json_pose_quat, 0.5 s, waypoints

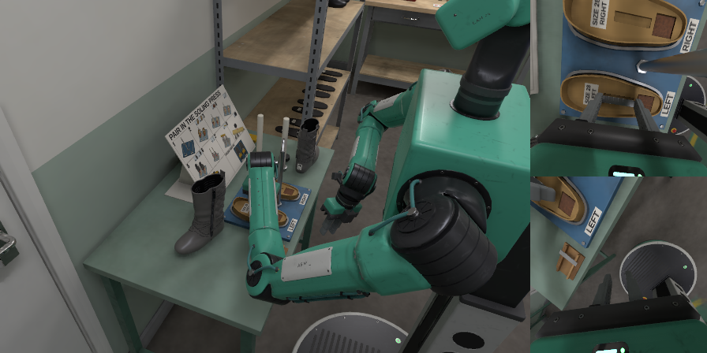R 265 -138 77, 24 14 -96, -66 -70 -27, 26. L 499 -171 55, 1 -15 -99, -100 -1 -1, 59. Base. Camera 198 667 906, 26 -73 -63, -93 -36 4
{"right": {"position": [0.265, -0.138, 0.077], "rotation": [0.110, -0.918, 0.371, -0.086], "gripper": 0.026}, "left": {"position": [0.499, -0.171, 0.055], "rotation": [0.052, 0.709, -0.701, 0.057], "gripper": 0.059}, "base": [0.000, 0.000, 0.000]}

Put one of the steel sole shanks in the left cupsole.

{"left": {"position": [0.498, -0.171, 0.045], "rotation": [0.054, 0.712, -0.698, 0.058], "gripper": 0.049}}
